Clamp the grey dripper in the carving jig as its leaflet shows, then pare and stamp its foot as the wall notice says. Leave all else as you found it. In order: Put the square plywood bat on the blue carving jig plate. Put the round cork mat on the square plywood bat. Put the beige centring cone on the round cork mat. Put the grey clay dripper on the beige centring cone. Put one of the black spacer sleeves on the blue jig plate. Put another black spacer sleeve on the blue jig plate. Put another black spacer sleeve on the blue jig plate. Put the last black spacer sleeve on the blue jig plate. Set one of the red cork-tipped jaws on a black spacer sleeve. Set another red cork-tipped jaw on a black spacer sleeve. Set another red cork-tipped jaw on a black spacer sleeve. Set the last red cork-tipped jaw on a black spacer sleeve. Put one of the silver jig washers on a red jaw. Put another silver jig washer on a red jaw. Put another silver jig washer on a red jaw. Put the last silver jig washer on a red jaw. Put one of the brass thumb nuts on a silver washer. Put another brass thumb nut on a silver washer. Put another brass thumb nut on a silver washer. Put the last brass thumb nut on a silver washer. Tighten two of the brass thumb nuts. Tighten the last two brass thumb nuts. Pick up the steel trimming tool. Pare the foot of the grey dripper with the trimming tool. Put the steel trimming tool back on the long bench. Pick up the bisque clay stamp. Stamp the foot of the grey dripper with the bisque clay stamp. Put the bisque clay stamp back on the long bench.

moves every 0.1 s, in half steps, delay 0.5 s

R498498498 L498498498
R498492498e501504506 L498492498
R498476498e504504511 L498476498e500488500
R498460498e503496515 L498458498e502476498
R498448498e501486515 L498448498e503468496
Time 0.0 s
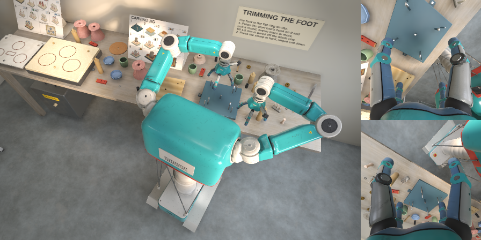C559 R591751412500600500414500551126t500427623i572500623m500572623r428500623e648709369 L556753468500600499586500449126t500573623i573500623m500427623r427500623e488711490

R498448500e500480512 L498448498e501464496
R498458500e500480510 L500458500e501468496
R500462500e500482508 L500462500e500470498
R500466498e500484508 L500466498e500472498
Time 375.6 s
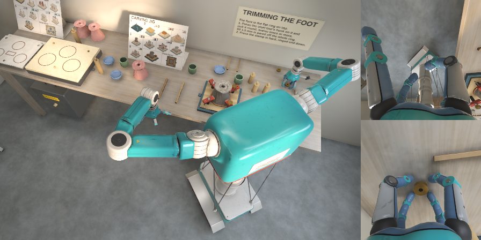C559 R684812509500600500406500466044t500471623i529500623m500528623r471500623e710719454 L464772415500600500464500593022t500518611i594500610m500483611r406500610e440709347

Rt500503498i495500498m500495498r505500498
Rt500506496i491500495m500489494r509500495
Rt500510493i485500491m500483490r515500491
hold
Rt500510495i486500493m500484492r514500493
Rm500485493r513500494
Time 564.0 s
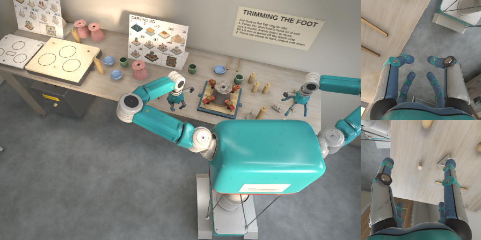C559 R659771436500600500574500568126t500428623i569500626m500572623r427500623e719700399 L495768435500600500589500454039t500527623i527500623m500474623r474500623e448696382

R498510498t500505500i488500500m500488500r512500500
R500510498t500505500i488500500m500487500r512500500
R501510496t500506500i488500500m500488500r512500500
R501510496t500507500i488500500m500488500r512500500
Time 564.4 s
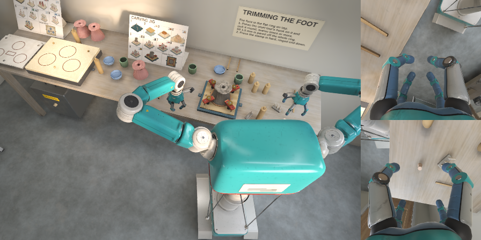C559 R659773436500600500574500568105t500441623i560500623m500559623r441500623e719700400 L495768435500600500589500454039t500527623i527500623m500474623r474500623e448696382

R500512498t500508500i488500500m500488500r512500500
R500512498t500509500i488500500m500488500r512500500
R500512498t500509500i488500500m500488500r512500500
R498512498t500512500i488500500m500488500r512500500
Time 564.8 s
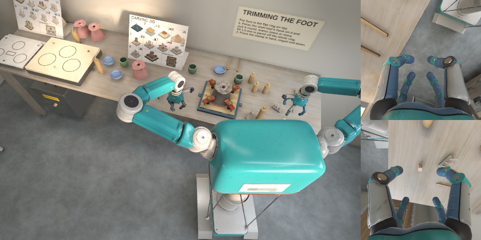C559 R659776436500600500574500568085t500447623i547500623m500546623r454500623e719701400 L495768435500600500589500454039t500527623i527500623m500474623r474500623e448696382

R498514498t500512500i495500500m500495500r506500500
R500512498t500512500i494500500m500495500r505500500
R500512498t500512500
R500512498t500502499i492500498m500492498r508500498
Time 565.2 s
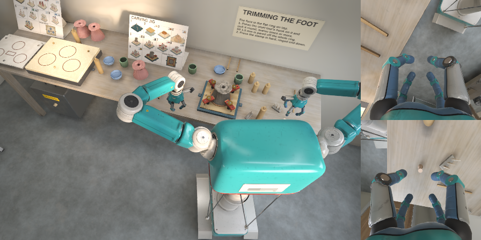C559 R659779435500600500574500568062t500457623i534500623m500533623r467500623e719703401 L495768435500600500589500454039t500527623i527500623m500474623r474500623e448696382

R500514498t500502500i498500500m500498500r501500500
R501514496t500503500i496500499m500496499r504500499
R501512496t500509497i491500496m500492496r509500496
R498512498t500501500i501500500m500501500r499500500
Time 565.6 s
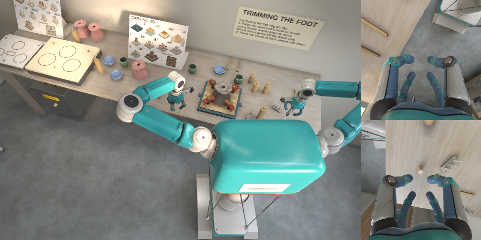C559 R659783435500600500574500568038t500473623i525500623m500524623r476500623e719705402 L495768435500600500589500454039t500527623i527500623m500474623r474500623e448696382

R498512498t500500501m500504501r496500501
R500512498
R500512498
R500512498
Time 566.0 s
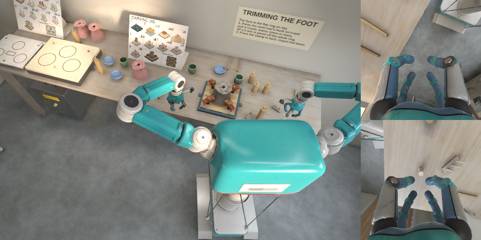C559 R659786435500600500574500568028t500477623i519500622m500519622r481500622e719706403 L495768435500600500589500454039t500527623i527500623m500474623r474500623e448696382

R500512498
R500512498
R498510498
R498508498
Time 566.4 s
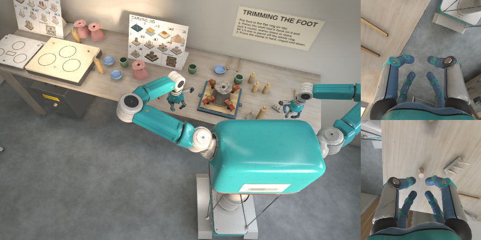C559 R659790435500600500574500568032t500477623i522500623m500522623r478500623e719708404 L495768435500600500589500454039t500527623i527500623m500474623r474500623e448696382

R500508498
R500510498
R501510496
R501508496
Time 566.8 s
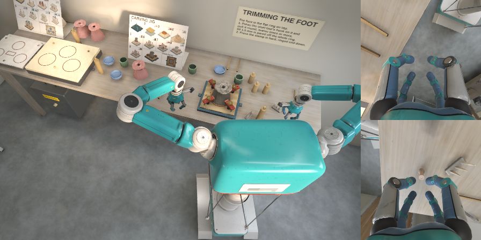C559 R659792435500600500574500568032t500477624i522500623m500523623r477500623e718709404 L495768435500600500589500454039t500527623i527500623m500474623r474500623e448696382

R500508498
hold
hold
hold
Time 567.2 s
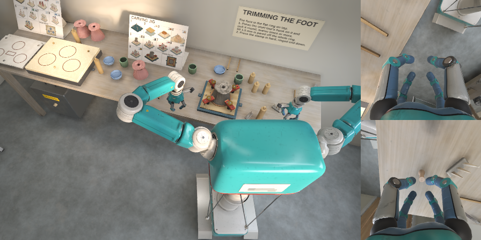C559 R659795434500600500574500568032t500477624i522500623m500523623r477500623e718711405 L495768435500600500589500454039t500527623i527500623m500474623r474500623e448696382

R498510502e496498507
R495522505
R497526505
R498524502
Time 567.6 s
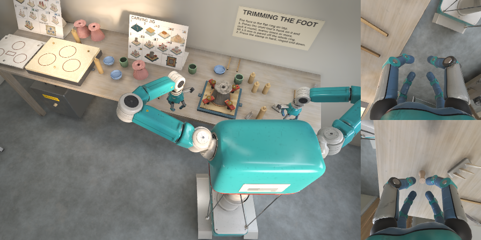C559 R659797434500600500574500568032t500477624i522500623m500523623r477500623e718712406 L495768435500600500589500454039t500527623i527500623m500474623r474500623e448696382

R500520498
R500518498
hold
R500502500
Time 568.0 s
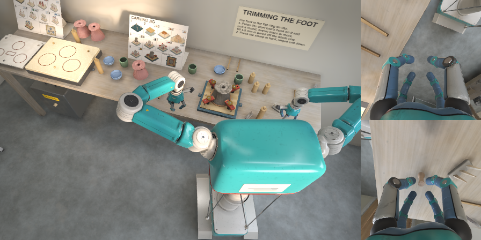C559 R658801435500600500574500568032t500477624i522500623m500523623r477500623e717713408 L495768435500600500589500454039t500527623i527500623m500474623r474500623e448695383

hold
hold
Rt500505499i497500500m500496500r504500500
Rt500506499i496500500r505500500
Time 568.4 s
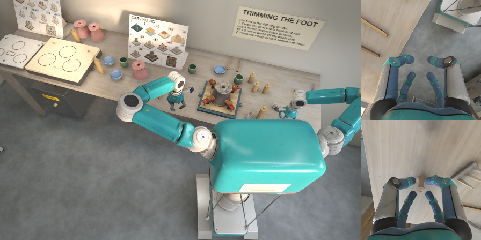C559 R658805435500600500574500568032t500477624i522500623m500523623r477500623e716715409 L495768435500600500589500454039t500527623i527500623m500474623r474500623e448695383

Rt500506500m500495500
Rt500504500i496500500m500495500r505500500
Rt500504500i496500500m500495500r505500500
Rt500505500i496500500m500495500r505500500
Ri496500500m500495500r505500500
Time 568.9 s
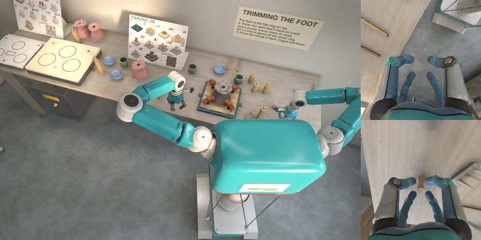C559 R658805435500600500574500568029t500479623i521500623m500522623r478500623e716716409 L495768435500600500589500454039t500527623i527500623m500474623r474500623e448695383

Rt500504500i496500500m500495500r505500500
Rt500505500i496500500m500495500r505500500
Rt500500499i495500500m500500499r501500500
Rt500500499i495500500m500500499
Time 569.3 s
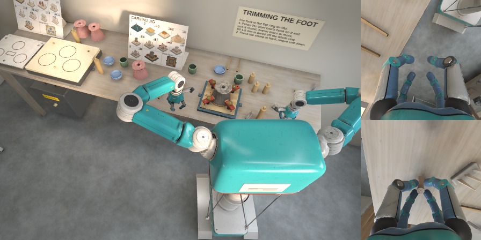C559 R658805435500600500574500568016t500486623i516500623m500516623r485500623e716716409 L495768435500600500589500454039t500527623i527500623m500474623r474500623e448695383

Rt500504498i496500498m500493497r507500497
Rt500509497i492500495m500487495r513500494
Rt500510495i490500493m500485493r515500492
Rt500509495i489500493
Ri489500494m500487493
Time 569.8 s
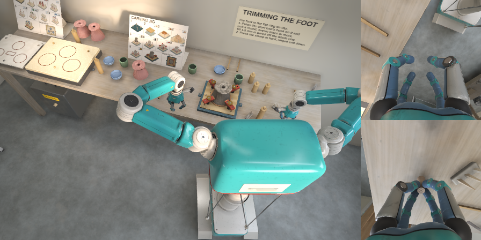C559 R658805435500600500574500568012t500488624i513500624m500514624r487500624e716716409 L495768435500600500589500454039t500527623i527500623m500474623r474500623e448695383

hold
Rt500509496i490500495
hold
R498494498 L502496498500500498500i498500500m500502500r501500500
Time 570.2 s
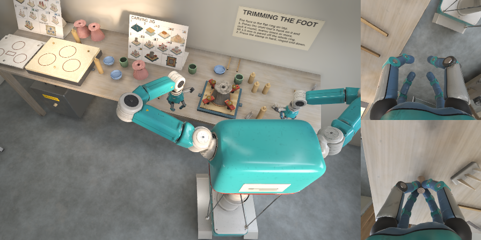C559 R659805435500600500574500568009t500489623i512500623m500512624r488500624e716716409 L495768435500600500589500454039t500527623i527500623m500474623r474500623e448695383

R500476498 L516490501500500490500t500499500i499500500m500501500
R500452500 L534480505500498480500
R500424500 L551472508500498467500
R500402498 L563468511500498459500
R498384500500500502500 L573464515499496453500
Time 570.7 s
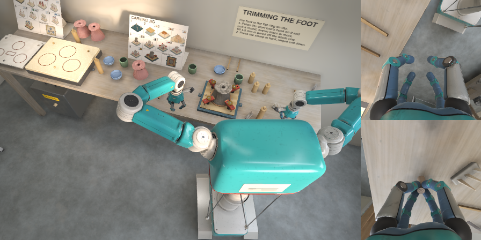C559 R658805435500600500574500568009t500489623i512500623m500512623r489500624e716716409 L495768435500600500589500454039t500527623i527500623m500474623r474500623e448695383

R494378501499498506500 L579460514498496449500
R478380506500496518500t500510495i488500494m500486493r515500492 L583458515499496445500
R459386510501492535500t500511494i486500492m499484491r516500491e509466463 L587458515497496444500
R436402514503486554500t500512493i485500491m499482490r518500489e511482467 L587458515497498444500
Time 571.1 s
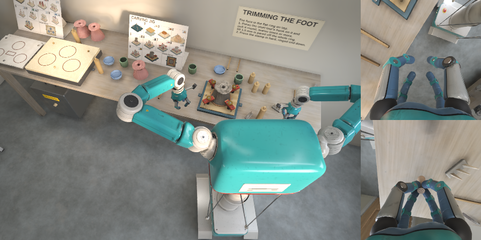C559 R658790435500600500574500567009t500489623i512500623m500512623r489500624e718708405 L506763437522598500587480455038t500526623i526500623m500475623r474500623e448695382

R419420518505482566500e513500478 L587460515497498444500
R408436520507482575500 L587460515499498445500
R406446522510484580500 L587460515497496444500e509524536
R404450521512486580500 L589460516497498444500e510532543
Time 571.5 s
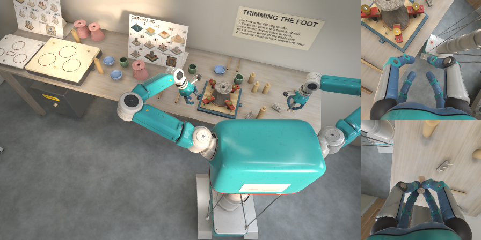C559 R653765436486599500571510570009t500490623i511500623m500512623r489500624e720699397 L524754440558582499574448458038t500526623i526500623m500475623r475500623e449697385

R404452521516486581500 L589460516497498444500e514548552
R402452521519488579500 L587462513497498446500e514562552
R402454521519492577500 L585466511495498452500e521570555
R400458519518496571500e466646558 L580470510498500461500e525572556
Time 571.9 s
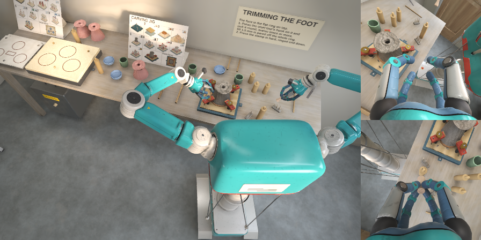C559 R636751440444583500551535578009t500490623i511500622m500512623r489500623e722700394 L541746443582557499551424460038t500526623i526500623m500475623r475500623e450700390

R403462515516498560500e446662556 L572476508498500467500e531568549
R421474509511498539500e444618544 L558484504498500479500
R444486503504500519500e455564530 L545490499500500490500
R470494496t500510495i488500493m499485492r515500492e476526516 L525494497
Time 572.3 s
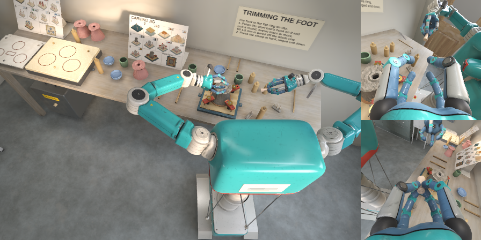C559 R614740445407537500519546587009t500490623i511500622m500512623r489500623e722712400 L560738447598521499519409463038t500526623i526500623m500475623r475500623e453709400

Rt500508496i490500495m499487494r513500494e493508505 L509498496
R498496498m499487494
Rm499487494r513500493
R500498498m499487493 L500496498
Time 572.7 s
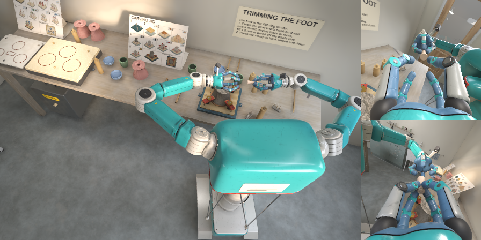C559 R594733449400501501501541591009t500490623i511500622m500512623r489500623e710743413 L575733449600500499500407464038t500526623i526500623m500475623r475500623e460723412

L511492494
L525488489
L531488490
L532494494
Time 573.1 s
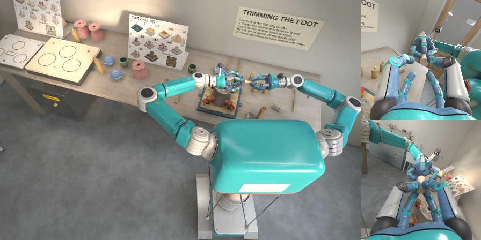C559 R593733448400500501501541591009t500490623i512500623m500512624r489500624e709743413 L576733449600500499500407464038t500526623i526500623m500475623r475500623e461724413

L531496498
L529496498
L519498498
L507498497
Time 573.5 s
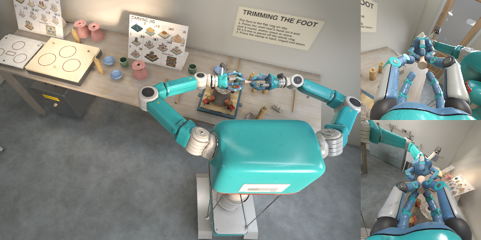C559 R593733448400500501501541591009t500490623i512500623m500512624r489500624e709743413 L580732447600500499500407464038t500526623i526500623m500475623r475500623e462723414

hold
hold
Lt500496500i495500500m500505500r504500500
Lt500495500m500506500r505500500
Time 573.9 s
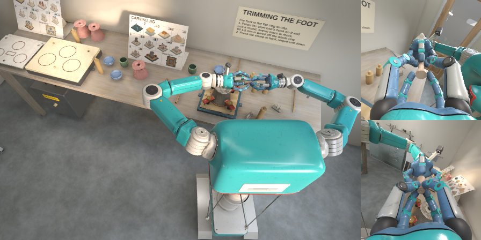C559 R593733448400500501501541591009t500490623i512500623m500512624r489500624e709743413 L586731447600500499500407464038t500526623i526500623m500475623r475500623e466724418

Rm499487493 Li495500500r505500500
Rm499487493 Lt500495500i494500500m500506500r505500500
Rm499487493 Lt500495500i494500500m500506500r505500500
Rm499487493 Lt500495500i494500500m500506500r505500500
Rm499487493 Lt500495500i494500500m500506500r505500500
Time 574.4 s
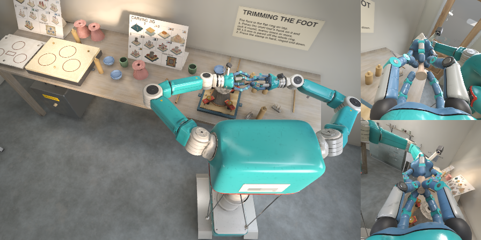C559 R593733448400500501501541591009t500490623i512500623m500512624r489500624e709743413 L586731447600500499500407464034t500524623i524500623m500476624r476500623e467725419

Rm499487493 Lt500495500i494500500m500506500r505500500
Rm499487493 Lt500495500i494500500m500506500r505500500
Rm499487493 Lt500495500i495500499m500503499r506500499
Rm499487493 Lt500499500i497500499m500504498r502500499
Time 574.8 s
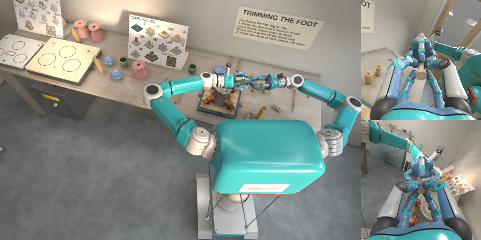C559 R593733448400500501501541591009t500490623i512500623m500512624r489500624e709743413 L586731447600500499500407464020t500517623i517500624m500484624r482500623e467725419

Rm499487493 Lt500494496i489500494m500513493r511500494
Rm499487493 Lt500489492i482500488m500521487r519500488
Rm499487493 Lt500491494i486500491m500517490r516500491
Rm499487493 Li486500492m500517490r516500491
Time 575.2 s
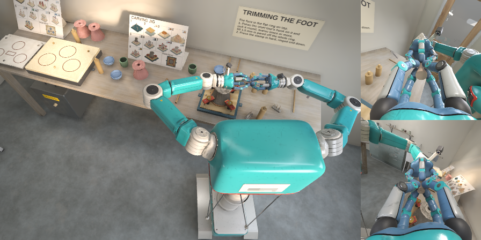C559 R593733448400500501501541591009t500490623i512500623m500512623r489500624e709743413 L586731447600500499500407464011t500512623i511500624m500488625r486500624e467725418

Rm498487493 Lt500490494i485500490m500520488r518500489
Rm498487493 Lt500489494i483500489m500521487r520500488
Rt500507497i492500496m499490496r510500495
Rt500502499i497500499m500497499r504500499
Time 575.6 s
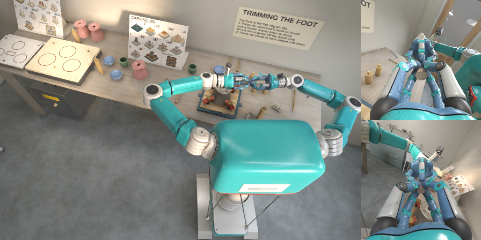C559 R593733448400500501501541591009t500489623i512500623m500512624r489500624e709743413 L586731447600500499500407464008t500510622i509500622m500489623r487500623e467725419

Rt500499500i501500500m500501500r499500500
Rt500498500i502500500m500502500r498500500
Rt500497499i503500499m500503499r497500499
Rt500496499i504500499m500504499r496500499
Rt500488500i512500500m500511500r488500500 Lt500490494i484500490
Rt500489500m500510500r489500500
Rt500492500i507500501
hold
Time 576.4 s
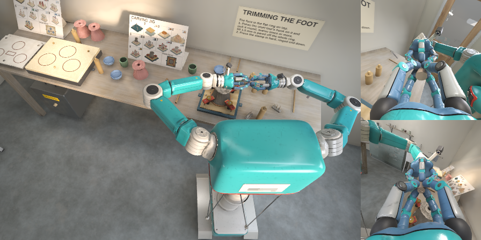C559 R593733448400500501501541591013t500487624i514500623m500514624r487500624e709743413 L586731447600500499500407464007t500510622i509500622m500489623r488500623e467725419

hold
hold
hold
hold
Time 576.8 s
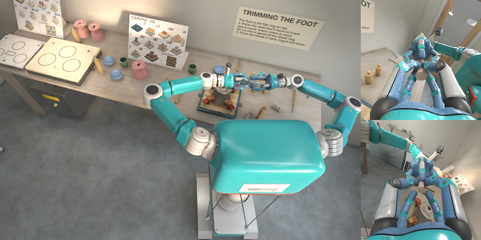C559 R593733448400500501501541591034t500476623i524500623m500523623r477500623e709743413 L586731447600500499500407464007t500510622i509500622m500489623r488500623e467725419

R502498498
R521496498
R543496498e520524469 L498498500
R568498495e528542453 L485502503500500508500
R584498497e530548443 L472510509502500519500
R598498497502500500500e531544435 L475522523504500540500e505412495
R606496499e530538433 L484536538507502558500i485499491m499521487r519499488e538380506
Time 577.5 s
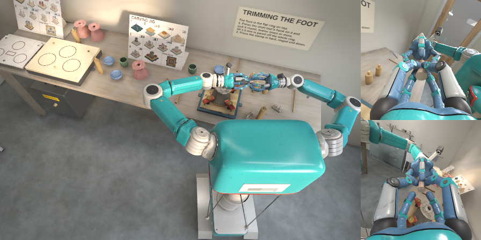C559 R594733448400500501501541591036t500475623i524500623m500525623r475500623e709743413 L586731447600500499500407464007t500510622i509500622m500489623r488500623e467725419

R604498499e522536441 L490544549508502571500i485499491m499521487r519499488e567364513
R594498499e518524451 L489548553507502577500i485499491m499521487r519499488
R572498498e511518464 L487548553507502579500t500489493i483499489m499522486r521499487
R549496498e502518478 L489548553506504581500i483499490m499522486
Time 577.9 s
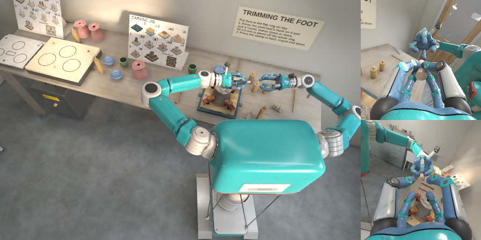C559 R612733448400500501501541591036t500475623i524500623m500525623r475500623e717753401 L582735450599515499513408463007t500510622i509500622m500489623r488500623e466714417

R525498497e498516489 L491550553506506581500t500487492i481499487m499524483r523499485
R508498500e498506498 L491550553507506579500t500486491i478499485m499527481r526499483
Re498502502 L492548547505506575500t500484490i477499483m499528479r527499481
L496544542505506568500i477499484m499528479r527499481e631520518
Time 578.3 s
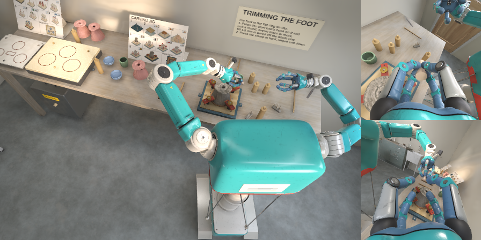C559 R631733448400500501501541591036t500475623i524500623m500525623r475500623e721757391 L580745459581558499552426458007t500510622i509500622m500489623r488500623e478693420

L498534532503504554500i477499484m499528479r527499481e596538519
L498524522501502537500t500487492i480499487m498525483r524499484
L498512510500502518500t500489493i483499489m498523485r522499486
L500502502501502506500t500490494i485499491m498521487r520499488
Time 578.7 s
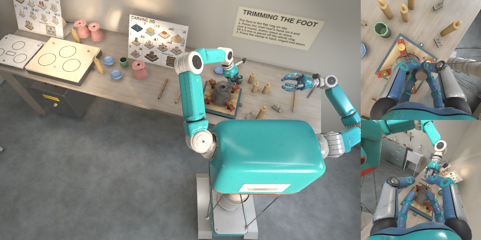C559 R636733448400500501501541591036t500475623i524500623m500525623r475500623e721760388 L576759472530596499584474452007t500510621i509500622m500489623r488500622e516677424

Li485499491m498521487r520499488
Li484499491m498521487r520499488
L500500498i484499490m498521486r520499487
R500496498 L502514498i484499490m498521486r520499487
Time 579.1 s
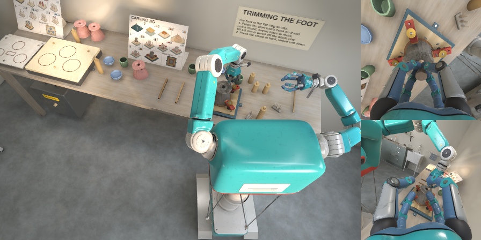C559 R636733448400500501501541591036t500475623i524500623m500525623r475500623e721760388 L575765478500600500587499450007t500510622i509500622m500489623r488500622e531684427

L502528500i484499490m498521486r520499487e493524513
L502530500i484499490m498521486r520499487e493526515
L500524500i484499490m498521486r520499487
L500520498i484499490m498521486r520499487
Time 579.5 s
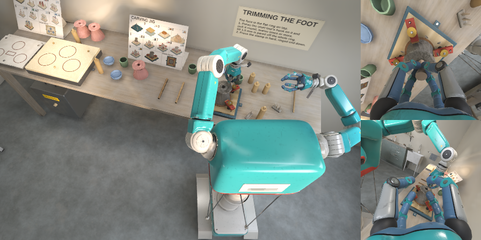C559 R636733448400500501501541591036t500475623i524500623m500525623r475500623e721760388 L575765478500600500586500450007t500510622i509500622m500489623r488500623e532684427

L501520496i484499491m498521487r520499488
L500528498t499487493i481499488m498524484r523499485
L498534498t500485490i476500483m500527481r526500483
L499534496t500483489i474500480m500530478r528500480
